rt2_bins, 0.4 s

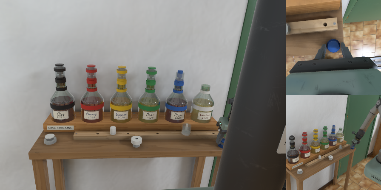R 481 -187 767, 34 -1 -94, -3 -100 0, 46. Base. Camera -205 273 1228, 92 -14 -35, -13 -99 6

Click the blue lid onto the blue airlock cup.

0 128 128 128 128 128 128 191 128 128 128
